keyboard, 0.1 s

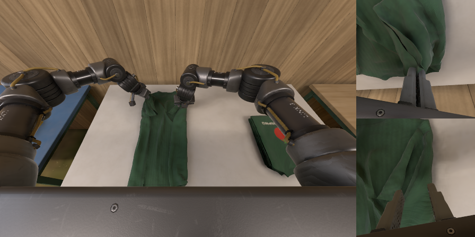R 29 567 501, -4 91 41, 100 1 8, 39. L -198 541 546, 18 89 43, -89 -3 45, 3. Base. Head 0 55. Camera 660, 0 82 57, 100 0 0

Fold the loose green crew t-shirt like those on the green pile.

R> a9 f2 s1 e2 L> a6 r4 w2 i1 e4 x3
